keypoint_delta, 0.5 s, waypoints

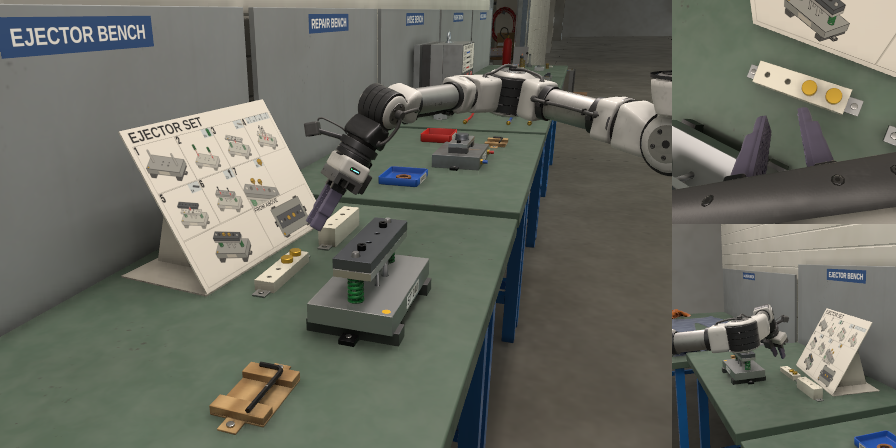R -41 331 989, -52 83 -20, -21 10 97, 29. Base. Camera 435, -1 32 95, 100 2 0

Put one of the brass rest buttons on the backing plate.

R477553532470473488457464484 B500500500
